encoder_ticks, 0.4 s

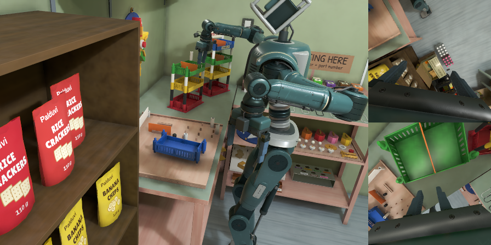R joints 112 74 -101 106 -87 94 56, 432 -394 1133, 11 -5 -99, -42 -91 0, 34. L joints 89 136 -78 119 -84 100 -143, 121 559 1113, 1 0 -100, -79 61 -1, 110. Torso joints 486. Base. Camera 143 1417 1580, 18 -89 -42, -97 -23 7
3323,2895,894,3255,1054,3118,2681,34,3066,3595,1162,3406,1097,3182,417,110,486,0,0,2048

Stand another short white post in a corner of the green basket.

3272,2886,829,3446,990,3016,2917,34,3066,3595,1160,3407,1096,3180,418,110,487,0,0,2048
